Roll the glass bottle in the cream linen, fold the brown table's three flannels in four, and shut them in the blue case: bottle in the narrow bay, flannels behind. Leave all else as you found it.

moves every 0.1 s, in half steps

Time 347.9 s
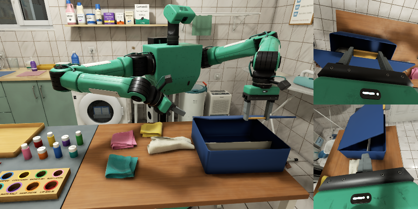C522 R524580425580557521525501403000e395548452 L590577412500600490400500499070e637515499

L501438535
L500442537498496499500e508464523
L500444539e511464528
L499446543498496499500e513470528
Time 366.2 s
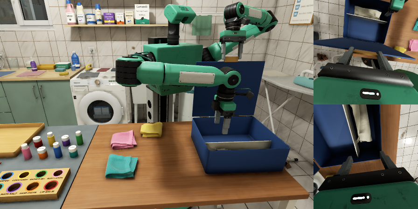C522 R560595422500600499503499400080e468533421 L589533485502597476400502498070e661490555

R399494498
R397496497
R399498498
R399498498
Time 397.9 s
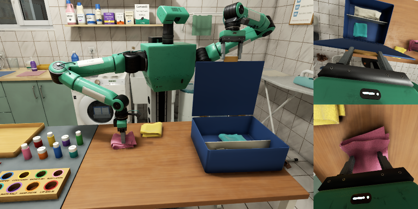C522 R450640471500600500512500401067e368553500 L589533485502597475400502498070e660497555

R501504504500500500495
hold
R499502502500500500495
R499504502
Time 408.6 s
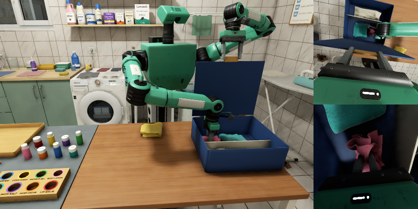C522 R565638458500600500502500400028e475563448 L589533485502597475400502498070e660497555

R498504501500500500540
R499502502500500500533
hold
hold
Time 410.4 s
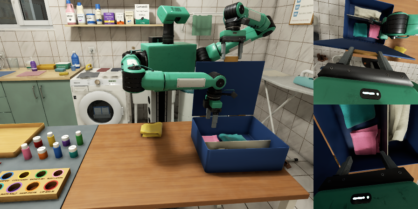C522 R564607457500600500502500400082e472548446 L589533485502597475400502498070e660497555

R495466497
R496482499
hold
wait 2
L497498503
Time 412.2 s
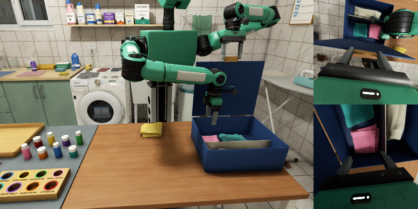C522 R564604457500600500502500400082e472536446 L589533485502597475400501498070e663484554

Re501486502 Le503480490
R497498503e501488502 Le502484492
R498496501e501490502 Le502486492
R498496501e499496502
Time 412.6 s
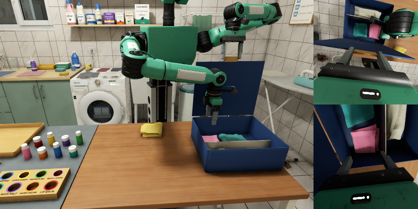C522 R563604457500600500502500400082e473533447 L589533485502597475400501498070e664480553

Re504496501 L495496503
hold
hold
hold
L497498503
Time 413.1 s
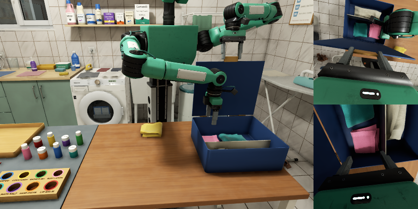C522 R564604457500600500502500400082e473532447 L589533485502597475400501498070e664479552

hold
R489496501500500500506
R467494501
R442492499
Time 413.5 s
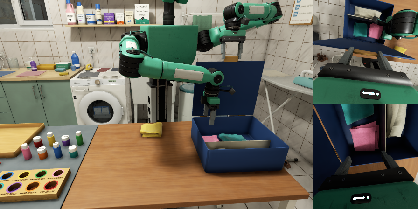C522 R559603457500600500502500400088e470532446 L589533485502597475400501498070e664479552

R422490498
R411490499
R411494499500502500500
R413496501
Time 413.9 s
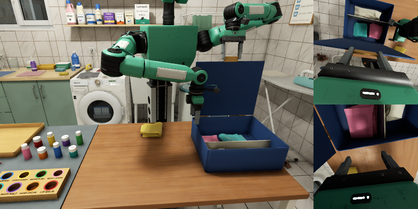C522 R540602456501600500501500400088e452530445 L589533485502597475400501498070e664479553

R417496502
R420498505
R422504514500502500500
R423510525500504500500
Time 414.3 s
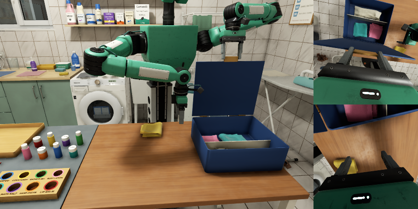C522 R523603458501600500500500400088e434529448 L589533485502597475400501498070e664479553

R424516537
R425522548499504502500e439506521
R431528556500504500500e446510523
R438532562500504500500e451514522
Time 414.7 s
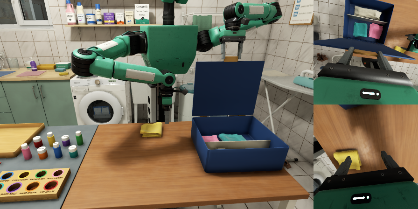C522 R507608469501600499497499400088e419531453 L589533485502597475400501498070e664479553

R444532562500504500500e459520522
R452532562502504501500
R458534563502504501500
R464538565
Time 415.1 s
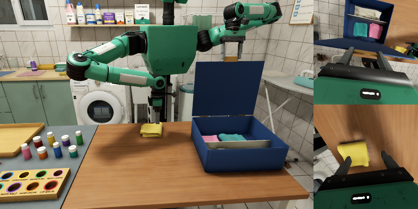C522 R497616483501600500495500400088e411536458 L589533485502597475400501498070e664479552

R467544568500502500500
R475540564500504500500
R482532551e502528507
R489520534
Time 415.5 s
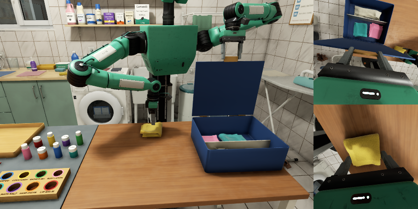C522 R492625495501600500493500400088e409545461 L589533485502597475400501498070e664479552

R496508515
R498502506
hold
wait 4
R501500502
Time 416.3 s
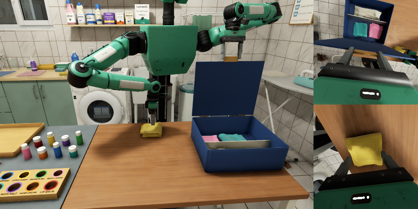C522 R492625496501600500493500400088e409546461 L589533485502597475400501498070e664479552

hold
hold
R498512501500502500497
R495528503
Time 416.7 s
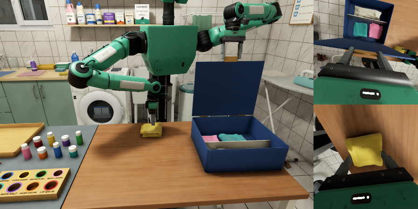C522 R492627496501600500492500400085e410547461 L589533485502597475400501498070e664479552

R495534505499500502500
R495532505
R495532503
R495530503
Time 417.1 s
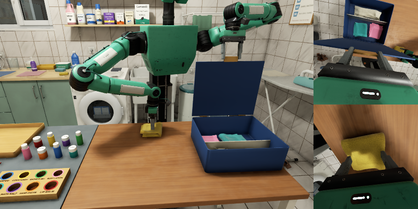C522 R491634496500600500492500400085e410551462 L589533485502597475400501498070e664479552

R497518503
hold
hold
R498498501
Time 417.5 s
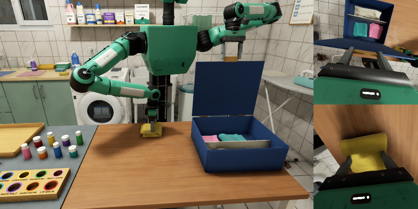C522 R491637496500600500492500400085e410552463 L589533485502597475400501498070e664479552

R498500501
R499506502
R499512502
R499514502
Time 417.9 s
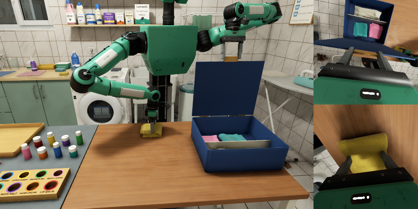C522 R491639496500600500492500400085e410553463 L589533485502597475400501498070e664479552

R499514502
R498510501
R498506501
hold
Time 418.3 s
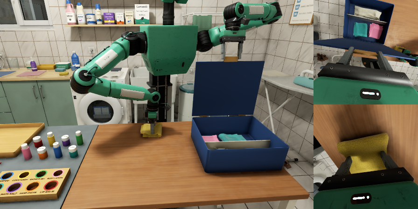C522 R491641496500600500492500400085e410554464 L589533485502597475400501498070e664479552

hold
hold
hold
R498504501
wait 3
R498504501
hold
hold
R498504501500500500495
hold
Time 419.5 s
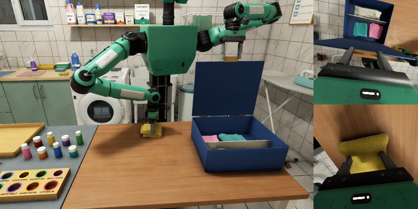C522 R491641496500600500492500400081e410554464 L589533485502597475400501498070e664479552

R498504501500500500495
hold
R499504504500500500495
hold
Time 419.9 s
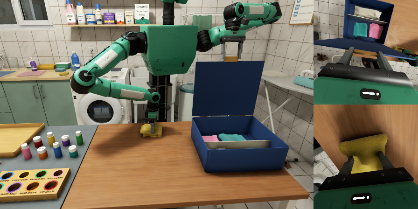C522 R491641496500600499492499400073e411554464 L589533485502597475400501498070e664479552

R498504501502500501495
hold
R498504501500500500495
hold
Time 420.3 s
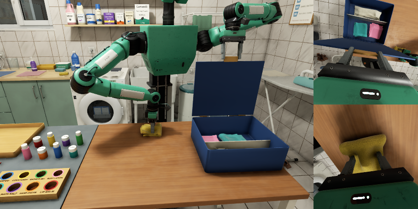C522 R491641496500600500492500400063e410554464 L589533485502597475400501498070e664479552

R497504503500500500495
hold
R497504503500500500495
hold
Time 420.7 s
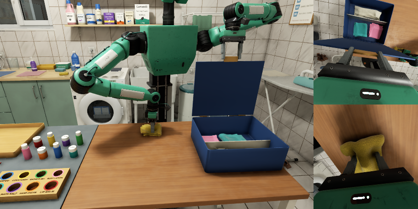C522 R491641496500600499493499400054e410554464 L589533485502597475400501498070e664479552

R498504501502500501495
hold
R498504501500500500495
hold
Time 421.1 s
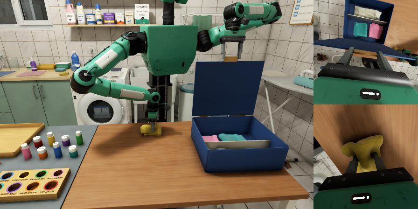C522 R491641496500600500493500400046e410554464 L589533485502597475400501498070e664479552

R497506503500500500495
hold
R497504503500502500495
hold
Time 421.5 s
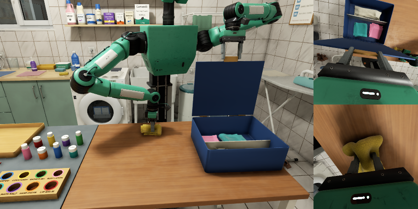C522 R491641496500600500492500400038e410554464 L589533485502597475400501498070e664479552

R498504501499500502495
hold
R498506501500500500495
hold
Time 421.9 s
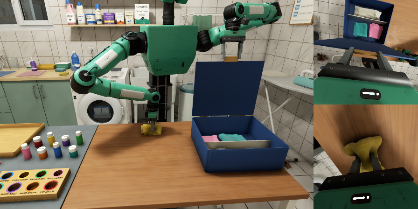C522 R491641496500600499492499400030e410554464 L589533485502597475400501498070e664479552

R497504503500500500495
hold
R498506501502500501495
hold
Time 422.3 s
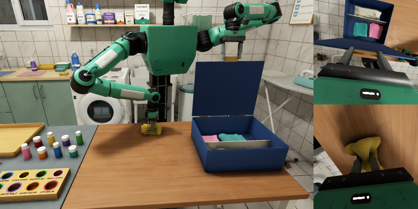C522 R491641496500600500492500400024e410554464 L589533485502597475400501498070e664479552

R498504501500500500495
hold
R497506503500500500495
hold
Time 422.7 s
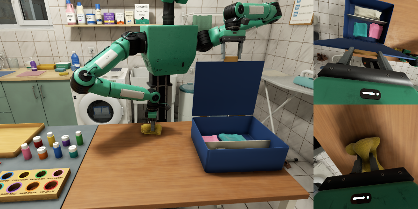C522 R491641496500600500492500400021e410554464 L589533485502597475400501498070e664479552

R498504501
hold
R497504503499500502495
hold
R498506501502500501504
hold
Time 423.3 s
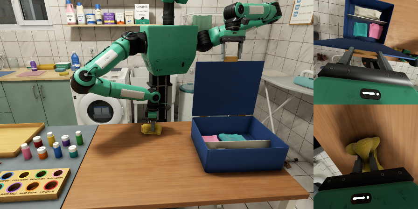C522 R491641496500600500492500400019e410554464 L589533485502597475400501498070e664479552

R498504501500500500500
hold
hold
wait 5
R498484501
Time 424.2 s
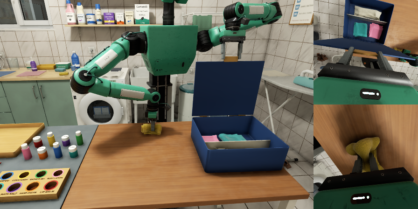C522 R491641496500600500492500400019e410554464 L589533485502597475400501498070e664479552

R498460501
R501440498
R505430491500498500500
R511432476e500454484
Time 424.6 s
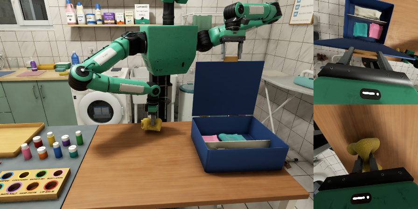C522 R491629495500600500493500400019e409549462 L589533485502597475400501498070e664479552

R513438458500496500504
R518444443
R520448433500498500500
R523450432500496500500
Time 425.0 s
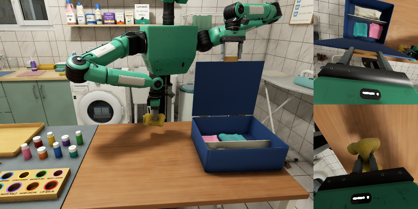C522 R495616483500600500494500400019e409538459 L589533485502597475400501498070e664479552

R526454434500496500500
R531458438500496500500e524464481
R535460441500494500500
R538462444498494499500
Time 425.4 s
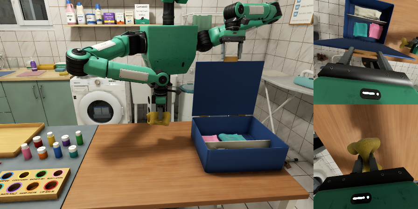C522 R502607469500600501498501400018e413531456 L589533485502597475400501498070e664479552

R542466443498494499500
R549468443
R548472445500496500500
R541478457500494500500
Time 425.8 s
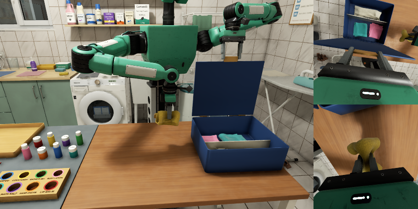C522 R512600456500600501500501400018e422527452 L589533485502597475400501498070e664479552

R528486472
R513492489
hold
R498498501
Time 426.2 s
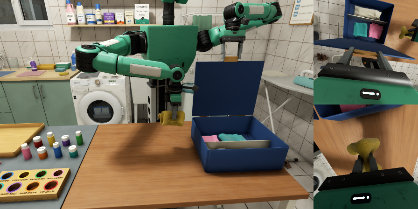C522 R516598452500600501502501400018e425527450 L589533485502597476400501498070e664479552

hold
hold
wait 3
R522498504
R548496505e554496483
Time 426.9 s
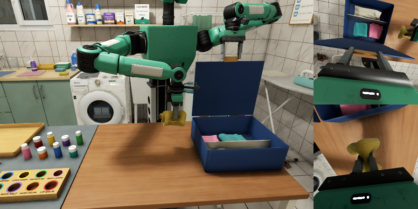C522 R520598452500600501502501400018e427527450 L589533485502597476400501497070e664479552

R571494507498496499500
R579492507
R581494507
R580496509
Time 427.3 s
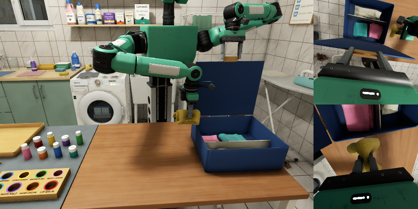C522 R537597453500600500503500400018e444527446 L589533485502597476400501497070e664479552

R580498509
R578498509
R578500511
R578508511
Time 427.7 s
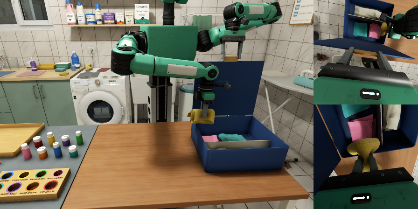C522 R555597455500600500503500400018e462528445 L589533485502597476400501497070e664479552

R577526513
R571542515
R546552512
R520560510
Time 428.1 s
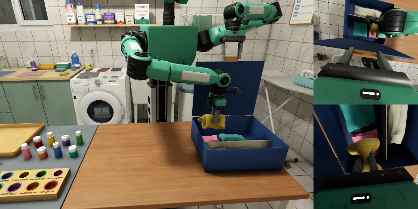C522 R569607457500600500503500400018e477534448 L589533485502597476400501498070e664479552

R503570505
R499578504
R499566504
R497546503
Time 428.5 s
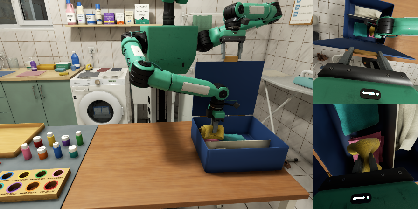C522 R569623458500600500503500400018e480543450 L589533485502597476400501498070e664479552

R496522501
hold
hold
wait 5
R498502501
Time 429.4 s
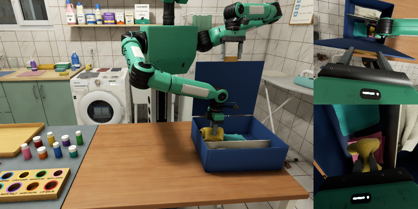C522 R569625458500600500503500400018e480545451 L589533485502597476400501498070e664479552

R498508501
R499516502
R501518502
R501518502
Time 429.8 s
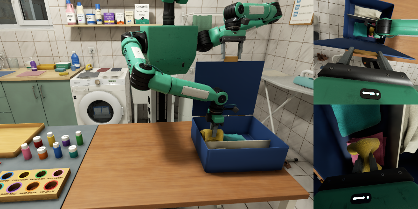C522 R569628458500600500503500400018e481547451 L589533485502597476400501498070e664479552

R502518501e511506505
R503518503
R503516503
R502514501
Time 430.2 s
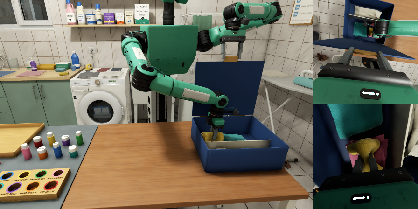C522 R570632458500600500503500400018e482548452 L589533485502597476400501498070e664479552

R501510502
R499506502
hold
hold
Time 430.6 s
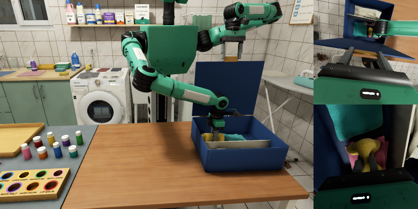C522 R571633458500600499503499400018e483549453 L589533485502597476400501498070e664479552

hold
R495502503500500500540
R495504503502500501540
R496506501502500501540
R498504501500500500540
